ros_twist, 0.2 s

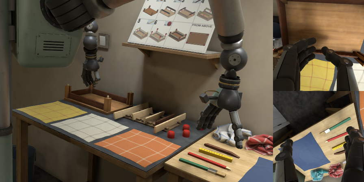R 508 -380 168, 0 0 -100, 0 100 0, 126, tips 0 -75 145, 23 74 147, 0 74 147, -23 74 147. L 402 488 126, 15 16 -98, 42 -90 -9, 13, tips 0 16 145, 23 -15 146, 0 -14 146, -23 -15 147. Base. Camera -138 -969 480, 48 85 -24, 88 -47 9

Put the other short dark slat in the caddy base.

right_twist: {linear: {x: 0.000, y: 0.000, z: 0.000}, angular: {x: 0.00, y: 0.00, z: 0.00}}
right_gripper: {position: 0.126}
right_thumb: {thumb_x: 0.000, thumb_y: 0.000, thumb_z: 0.000}
right_index: {index_x: 0.000, index_y: 0.000, index_z: 0.000}
right_middle: {middle_x: 0.000, middle_y: 0.000, middle_z: 0.000}
right_ring: {ring_x: 0.000, ring_y: 0.000, ring_z: 0.000}
left_twist: {linear: {x: 0.059, y: -0.178, z: 0.004}, angular: {x: -0.04, y: -0.05, z: 0.00}}
left_gripper: {position: 0.013}
left_thumb: {thumb_x: 0.000, thumb_y: 0.000, thumb_z: 0.000}
left_index: {index_x: 0.000, index_y: 0.000, index_z: 0.000}
left_middle: {middle_x: 0.000, middle_y: 0.000, middle_z: 0.000}
left_ring: {ring_x: 0.000, ring_y: 0.000, ring_z: 0.000}
cmd_vel: {linear: {x: 0.000, y: 0.000}, angular: {z: 0.00}}
